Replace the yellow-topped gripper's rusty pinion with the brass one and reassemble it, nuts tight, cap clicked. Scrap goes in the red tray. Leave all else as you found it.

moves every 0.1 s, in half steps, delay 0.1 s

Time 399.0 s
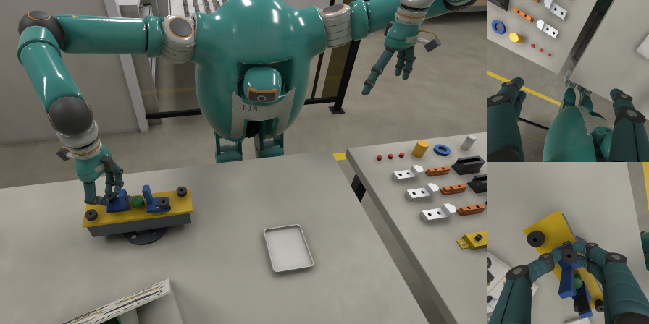C544 R422645370500600500533500595016t500483644i512515645m488517646e385574433 L593599428500600500419500441126t500575645i512426647m488426647e646560477

R500498500500558500500t500502500i500499500m500498500
R500500500500530500500t500499500i500501500m500501500
R500500500500512500500t500498500i500502500m500502500
R500500500500494500500t500497499i500503499m500503499
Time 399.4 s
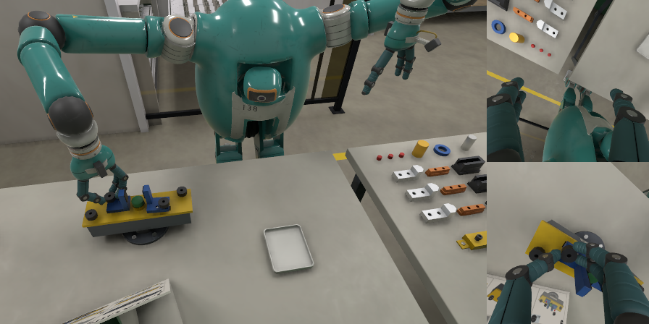C544 R422645370500600500570500571019t500481645i512516646m488518647e385574433 L593599428500600500419500441126t500575645i512426647m488426647e646560477

R500500500500470500500t500497500i500504500m500504500
R500500500500444500500m500503500
R502500500500420500500t500499500
R502500500500406500500e500496498
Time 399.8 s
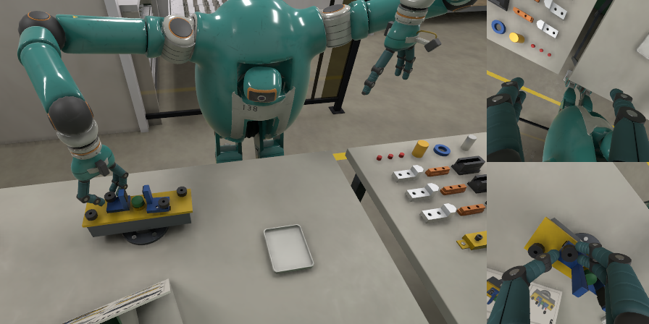C544 R422645370499600500554500584026t500478644i512520646m488522646e385575433 L593599428500600500419500441126t500575645i512426647m488426647e646560477

R502500500500400500500t500498500i500503500m500501500
R502500500500400498500t500497501i500504501m500502501
R502502500500402498500m500502500
R500500500500414500500t500503501i500497501m500496500
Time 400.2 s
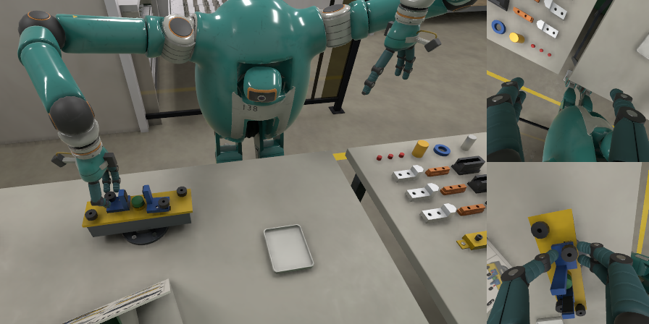C544 R422645370500600500485500599029t500477645i512522646m488523646e385574433 L593599428500600500419500441126t500575645i512426647m488426647e646560477

R500500500500440500500m500495500
R502500500500464500500t500505500i500495500
Rt500504500i500495500m500495500
R500500500500508500500t500506498i500495498m500496498
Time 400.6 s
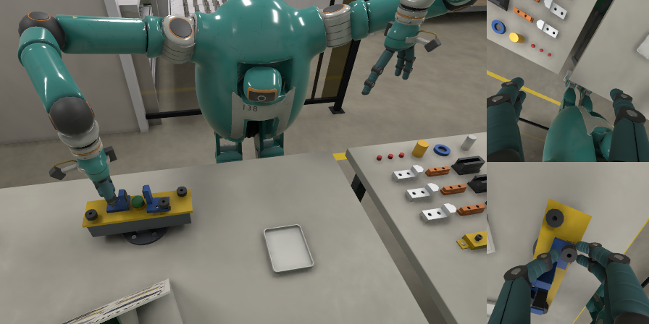C544 R422645370500600500442500581023t500479645i512520647m488520647e385575433 L593599428500600500419500441126t500575645i512426647m488426647e646560477

R498500500500536500500t500514494i500489496m500489496
R498500500500562500500t500518492i500487495m500486495
R498498500500584500500t500514494i500490496m500489496
R498498500500596500500t500514494i500490496m500488496
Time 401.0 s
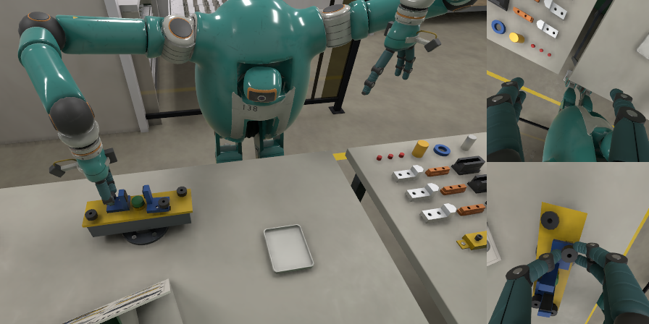C544 R422645370500600500462500592016t500483644i512516646m488517646e385575433 L593599428500600500419500441126t500575645i512426647m488426647e646560477

R498498500500598500500e500494500
R500498500500598502500t500514495i500490497
R500498500500598502500
R500500502500584500500t500508497i500494498m500493498
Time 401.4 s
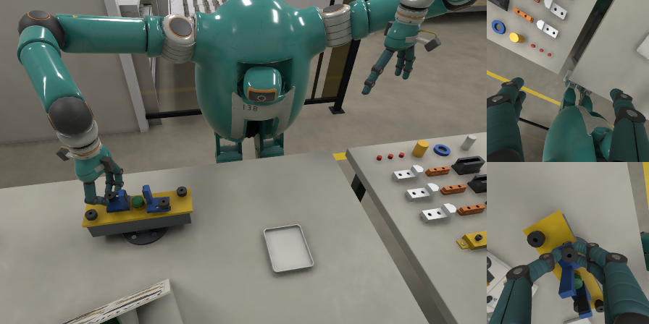C544 R422645370500600500532500595016t500483644i512515646m488517646e385574433 L593599428500600500419500441126t500575645i512426647m488426647e646560477

R500500502500556500500t500501499i500499499m500499499
R500498500500530500500t500499500i500501500m500501500
R500498500500512500500t500498500i500502500m500502500
R500500500500494500500t500497500i500503500m500503500
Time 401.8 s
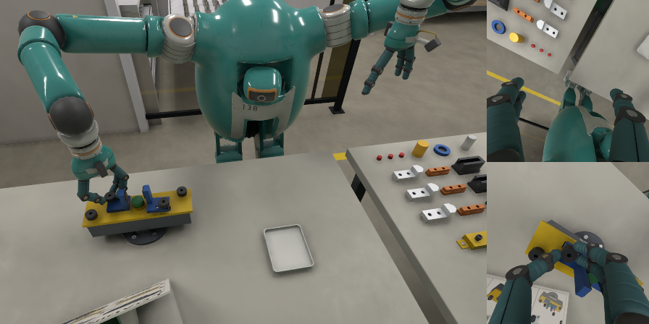C544 R422645370500600500570500571019t500481645i512517646m488519646e385574433 L593599428500600500419500441126t500575645i512426647m488426647e646560477

R500500500500470500500t500495500i500506500m500505500
R500500500500444500500i500506500
R500500498500420500500t500496500
R502500498500406500500
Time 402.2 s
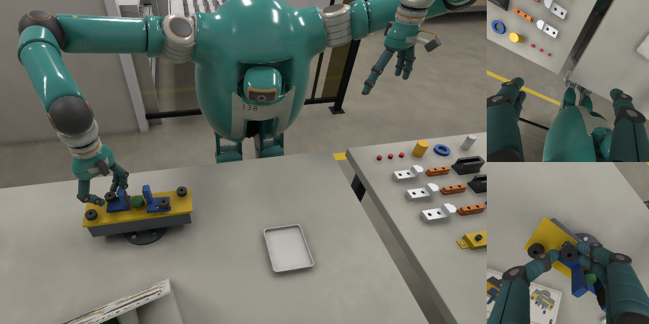C544 R422645370500600500554500584028t500477645i512522646m488523646e385574433 L593599428500600500419500441126t500575645i512426647m488426647e646560477

R502500500500400500500
R502500500500400500500e500496498
R502500500500404500500i500501500
R502500500500416498500t500504500i500496500m500496500
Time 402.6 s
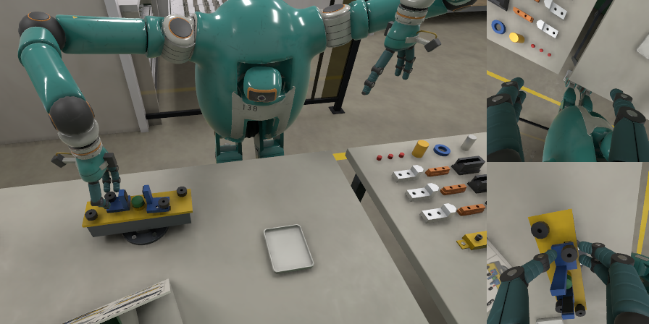C544 R422645370499600500485500599032t500475645i512524646m488524646e385575433 L593599428500600500419500441126t500575645i512426647m488426647e646560477

R500500500500438498500
R500500500500464500500m500496500
Rt500504500i500496500m500496500
R500500500500508500500t500504501i500496501m500496501
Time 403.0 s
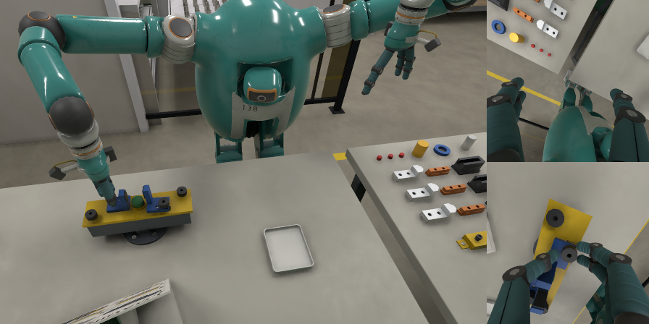C544 R422645370500600500442500581025t500478645i512520646m488521646e385575433 L593599428500600500419500441126t500575645i512426647m488426647e646560477

R500500500500534500500
R498500500500562500500t500504499i500497499m500496499
R498500500500584500500t500512495i500492497m500490496
R498500500500596500500t500512494i500492496m500489495
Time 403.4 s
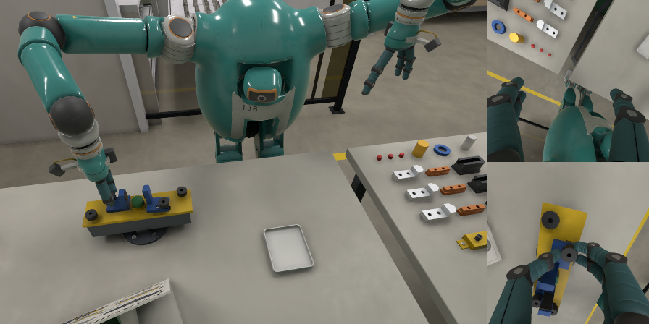C544 R422645370500600500462500593019t500481646i512517647m488519647e385575433 L593599428500600500419500441126t500575645i512426647m488426647e646560477

R498500500500598500500t500512496i500492498m500490497
R498500500500598500500t500510496i500492498
R498498500500596502500t500511496m500489497
R500500500500584502500t500507498i500495498m500493498e502492500 Le500502500
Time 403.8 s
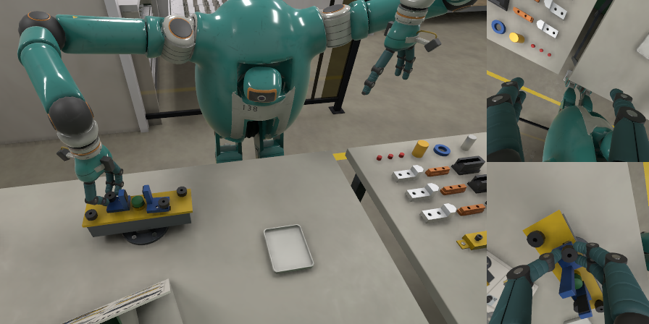C544 R422645370500600500532500595017t500483645i512516646m488518647e385575433 L593599428500600500419500441126t500575645i512426647m488426647e646560477

R500500500500558500500t500501499i500499499m500499499
R500498500500532500500t500499500i500501500m500501500
Rt500498500i500503500m500503500
R500500500500492500500t500497500i500504500m500504500
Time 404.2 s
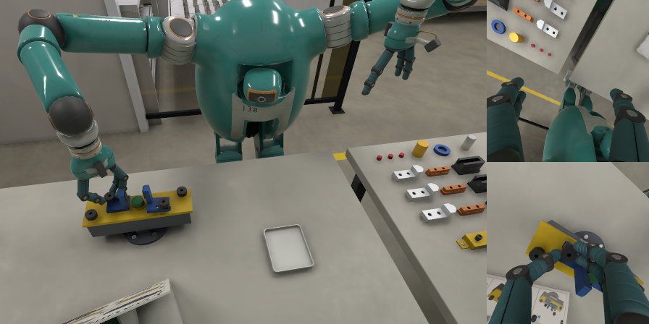C544 R422645370499600500571500571019t500481645i512517646m488519647e385574433 L593599428500600500419500441126t500575645i512426647m488426647e646560477

R500500500500468500500t500495500i500506500m500505500
R502500500500444500500t500495500i500506500
R502502500500422500500
R502502498500406498500t500498500
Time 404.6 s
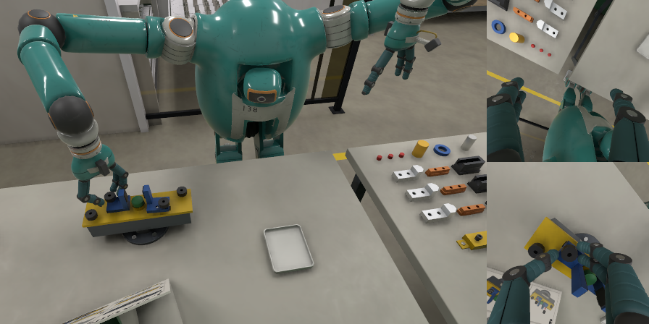C544 R422645370499600500554501584029t500477645i512522646m488523647e385574433 L593599428500600500419500441126t500575645i512426647m488426647e646560477

R502500498500400498500
R502500500500400500500
R500500500500404500500
R500500500500416500500t500505500i500496500m500494499
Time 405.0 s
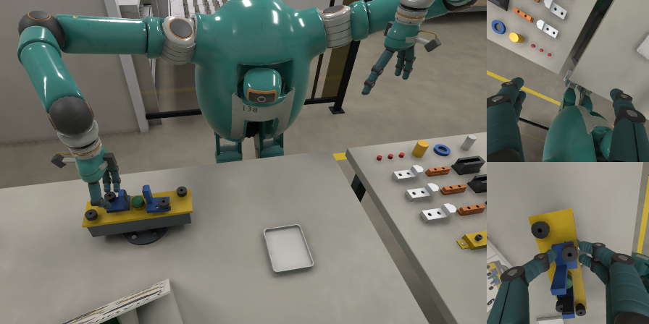C544 R422645370500600500485500599033t500475645i512524646m488524647e385575433 L593599428500600500419500441126t500575645i512426647m488426647e646560477

R502500500500440500500
R502500500500462500500i500496500m500495500
R500500500t500504500i500496500m500496500
Ri500496500
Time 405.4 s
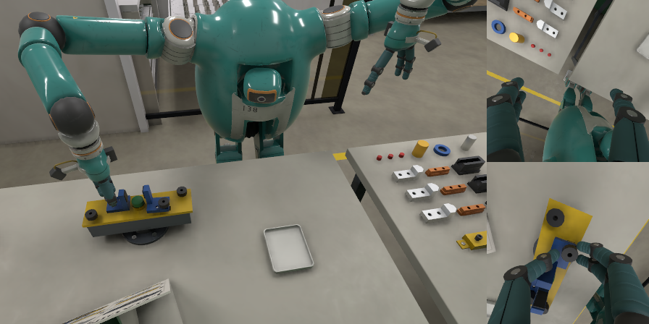C544 R423645370500600500442500581024t500479645i512521646m488520646e385575433 L593599428500600500419500441126t500575645i512426647m488426647e646560477

R498500500500500500500t500501500i500499500m500499500
Rt500509497i500494498m500493498
R500500500t500514494i500491496m500489496
R500500500500510500500t500512495i500492497m500490496
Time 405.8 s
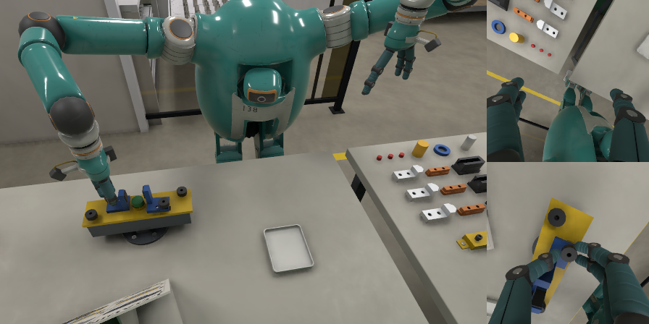C544 R422645370500600500440500580019t500482645i512518646m488518647e385575433 L593599428500600500419500441126t500575645i512426647m488426647e646560477

R500500500500536500500t500512495i500491497m500489496
R500500500500562500500t500513495
R498500500500582500500t500514495i500490497m500487496
R498498500500594500500
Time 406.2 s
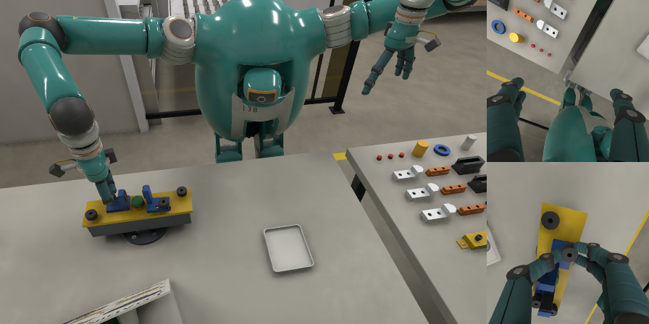C544 R422645370500600500462500592017t500483644i512517645m488517646e385575433 L593599428500600500419500441126t500575645i512426647m488426647e646560477

R498498500500600502500e500492498
R500500502500600502500t500513495i500492498m500488496 Le500500500
R500500502500596500500t500511495i500493498m500489496
R500502502500584500500t500507498i500495499m500493498
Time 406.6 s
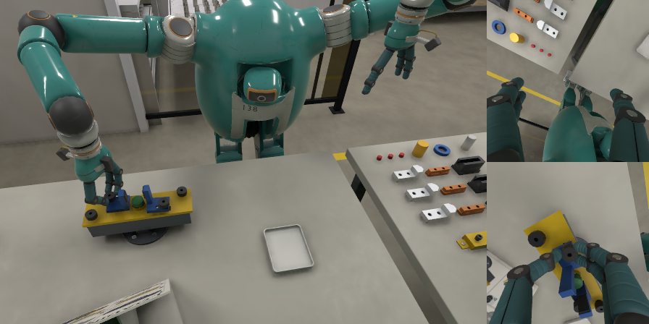C544 R422645370499600500532500595016t500483645i512517646m488517647e385574433 L593598428500600500419500442126t500575645i512426647m488426647e646560477

R500498500500558500500t500501500i500499500m500499500
R500500500500530500500t500499500i500501500m500501500
R500500500500512500500t500498500i500502500m500503500
R500500500500494500500t500497499i500504499m500503499
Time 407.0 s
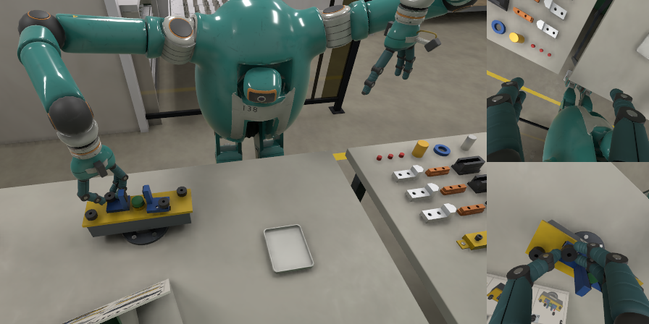C544 R422645370500600500570500571019t500482646i512517646m488518647e385574433 L593599428500600500419500441126t500575645i512426647m488426647e646560477

R500500500500468500500t500495500i500506500m500506500
R500500500500444500500t500495500i500506500
R502500500500422500500
R502500498500408500500t500498500
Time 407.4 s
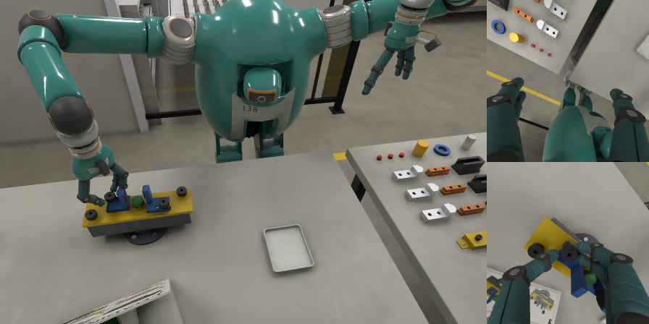C544 R422645370499600500554500584029t500477645i512522646m488523647e385574433 L593599428500600500419500441126t500575645i512426647m488426647e646560477

R502500498500402500500
R502500500500400500500t500499500
R500500500500402500500
R500500500500416498500t500504500i500496500m500495500e500494498
